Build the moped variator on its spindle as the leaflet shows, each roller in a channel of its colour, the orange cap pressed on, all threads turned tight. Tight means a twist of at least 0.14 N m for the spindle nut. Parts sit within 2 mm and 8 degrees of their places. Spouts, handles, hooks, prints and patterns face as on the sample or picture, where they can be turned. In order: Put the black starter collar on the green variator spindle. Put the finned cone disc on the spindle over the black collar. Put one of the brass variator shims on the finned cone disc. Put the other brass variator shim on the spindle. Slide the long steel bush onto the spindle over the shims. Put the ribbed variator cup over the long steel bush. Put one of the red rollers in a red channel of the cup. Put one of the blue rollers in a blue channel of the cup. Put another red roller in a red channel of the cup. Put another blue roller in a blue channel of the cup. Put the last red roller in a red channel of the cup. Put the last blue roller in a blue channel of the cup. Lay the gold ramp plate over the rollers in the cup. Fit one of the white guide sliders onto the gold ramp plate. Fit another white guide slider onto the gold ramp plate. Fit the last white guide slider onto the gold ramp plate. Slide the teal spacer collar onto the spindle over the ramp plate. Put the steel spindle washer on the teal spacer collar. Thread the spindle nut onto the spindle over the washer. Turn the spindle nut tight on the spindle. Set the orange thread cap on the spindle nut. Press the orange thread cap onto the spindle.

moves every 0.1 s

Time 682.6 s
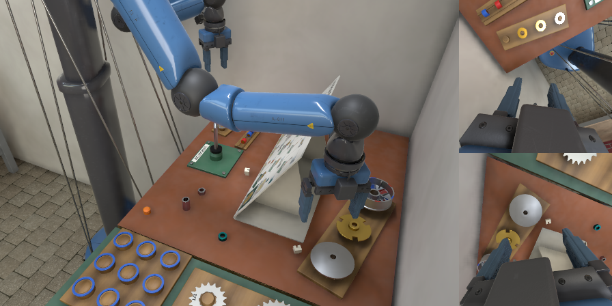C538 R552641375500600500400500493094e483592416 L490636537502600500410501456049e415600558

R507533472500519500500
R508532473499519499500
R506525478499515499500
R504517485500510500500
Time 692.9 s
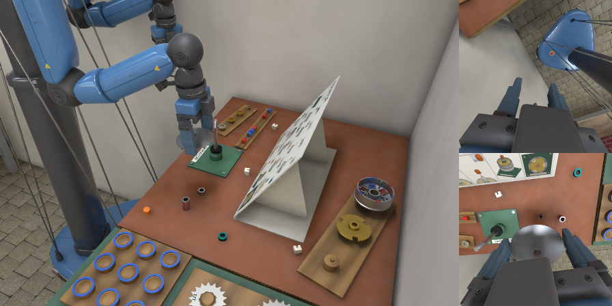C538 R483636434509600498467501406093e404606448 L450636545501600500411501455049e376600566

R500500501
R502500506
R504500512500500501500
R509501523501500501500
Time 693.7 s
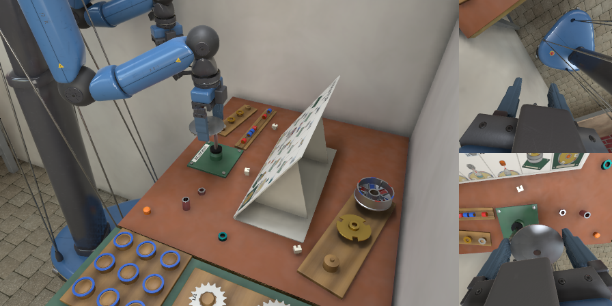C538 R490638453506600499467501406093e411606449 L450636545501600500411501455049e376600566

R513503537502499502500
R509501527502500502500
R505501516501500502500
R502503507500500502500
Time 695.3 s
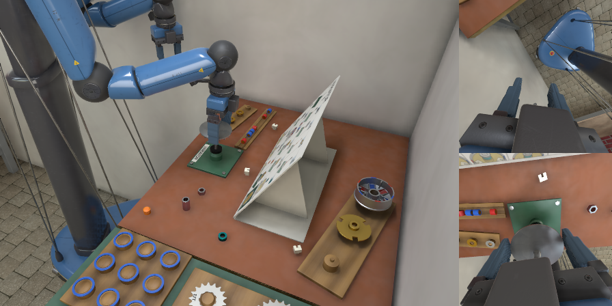C538 R495653465495600503467501406093e419605452 L450636545502600500411501455049e376600566

R500523501504500513500
R500523500504500513500
R500524500504500510500
R501521500502500505500
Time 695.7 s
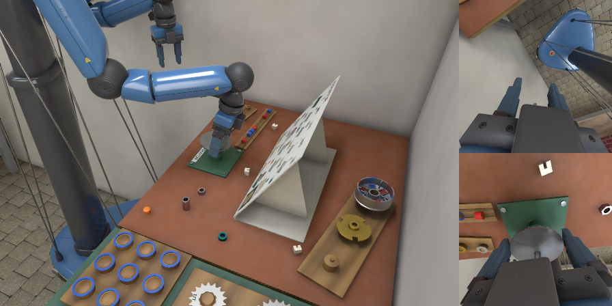C538 R494663465477597509467501406093e428603452 L450636545502600500411501455049e376600566

R501517500
R501512500500500500500
R501507500
hold
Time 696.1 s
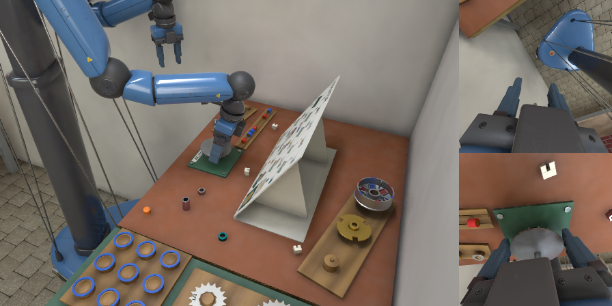C538 R494668465476597509467501405093e429602452 L450636545502600500411501455049e376600566

hold
R500502500500500500510
hold
R501501500
R505499499500500499500
R508495497500500498500
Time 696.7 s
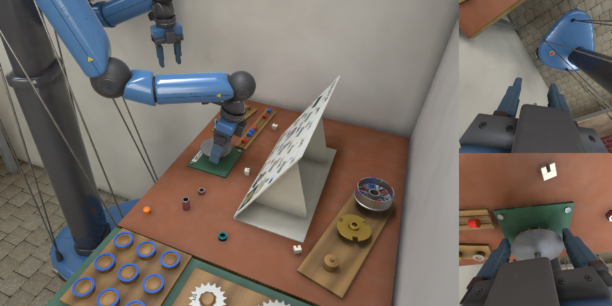C538 R495667465477597509467501405094e430602452 L450636545502600500411501455049e376600566

R506480498501500495500
R504465500501501491500
R502455500501501488500
R501450501502501487500
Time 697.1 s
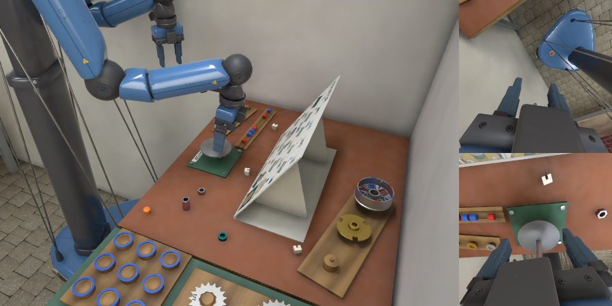C538 R498654465489599510467506406094e425603451 L451636545501600500411501455049e376600566

R503449506502503488500
R505453512502506491496
R507468522504510496500
R509483532505515501500
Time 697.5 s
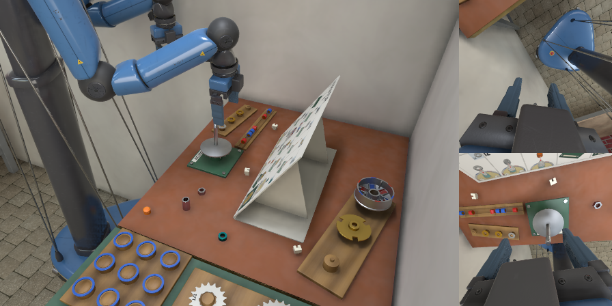C538 R500635470504599514460515410094e423604452 L450636545502600500411501455049e376600566

R508491535505517504500
R506495535505516505496
R505502533505516506500
R503508531505516507496
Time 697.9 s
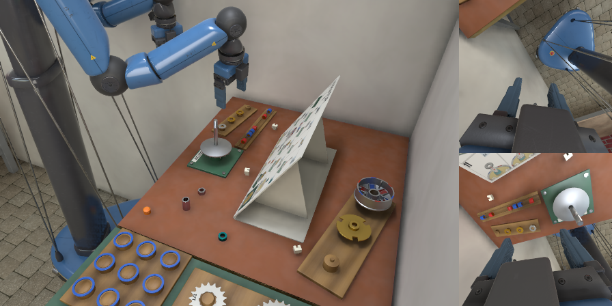C538 R503633485501598520437516424086e429602456 L450636545501600500411501455049e376600566

R502513529505517506500
R501517527505517506496
R500521526505516506500
R499525526505516507496
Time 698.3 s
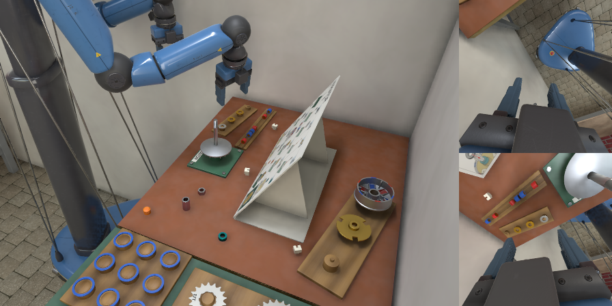C538 R504641498498596527418514444078e430601458 L450636545501600500411501455049e376600566

R498527525504516507500
R499527525504516507496
R498527525504516507500
R498526524504516507496
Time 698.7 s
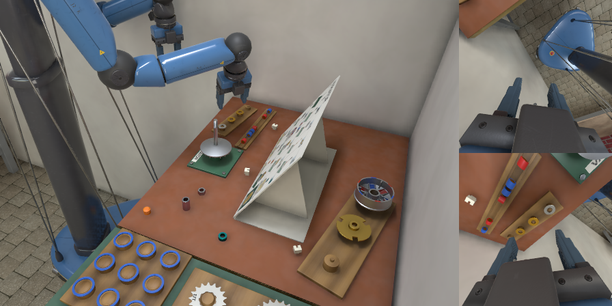C538 R503653509494594534406506467070e432601461 L450636545501600500411501455049e376600566

R499521519503513506500
R500515513502509504496
R499508507501504502500
R499502502500501501496
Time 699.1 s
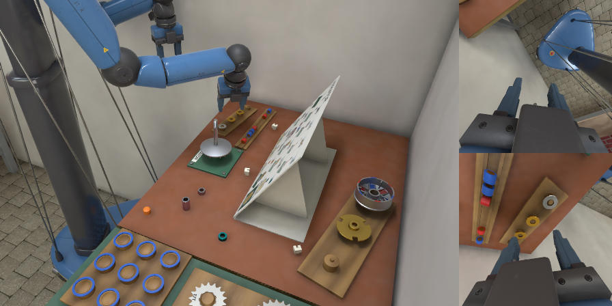C538 R503660516493592538402500481062e433600462 L450636545501600500411501455049e376600566

hold
R500500499500500500496
hold
R500500500500500500496
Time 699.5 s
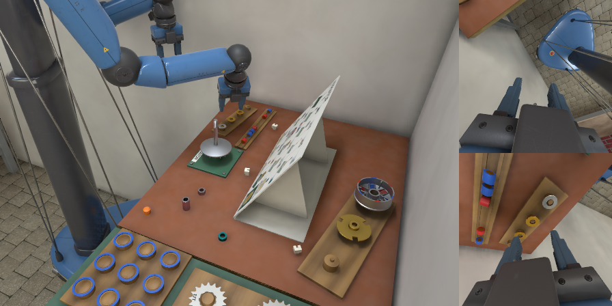C538 R503660516493592538402500481054e433600462 L450636545501600500411501455049e376600566

hold
R500499500500500500496
hold
R500501500500500500496
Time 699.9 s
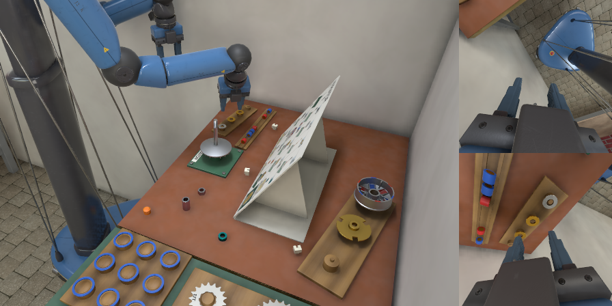C538 R503660516493592538402500481046e433600462 L450636545501600500411501455049e376600566

R500507500
R501513501
R501519501
R501522501
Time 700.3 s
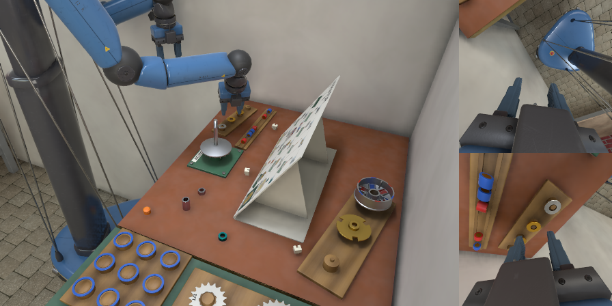C538 R503666516492592538402500481042e435599463 L450636545502600500411501455049e376600566

R500518501
R500511500
R500505500
hold
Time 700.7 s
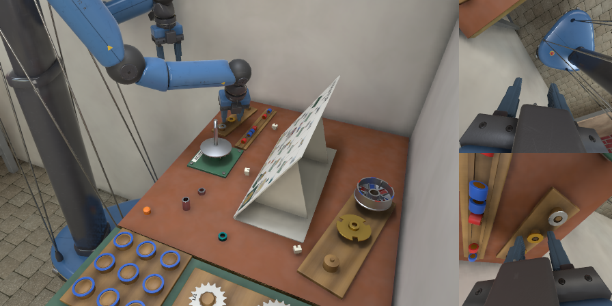C538 R503672516492592538402500481042e436598464 L450636545501600500411501455049e376600566

hold
R500500500500500500460
R500500500500500500460
R500499500500500500460
hold
